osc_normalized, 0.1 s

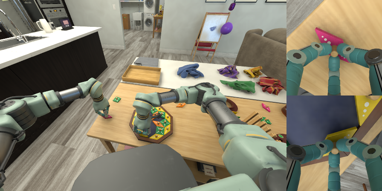R 381 -70 41, -2 3 -100, -90 43 4, 8, tips 0 -10 146, 11 6 146, -11 6 146. L 559 151 29, 0 0 -100, 83 -56 0, 10, tips 0 13 146, 11 -7 147, -11 -7 147. Base. Head -12 43. Camera 108 -17 587, 71 -15 -68, -21 -98 0

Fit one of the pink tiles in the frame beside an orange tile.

[-0.004, 0.000, -0.010, 0.000, 0.000, 0.000, 1.00, 0.000, -0.013, 0.000, 0.029, 0.017, 0.016, -0.018, 0.008, 0.006, 0.000, 0.000, 0.000, 0.000, 0.000, 0.000, 1.00, 0.000, 0.014, 0.001, 0.014, -0.010, -0.005, -0.015, -0.007, -0.004, 0.000, 0.000, 0.000, 0.000, 0.000]
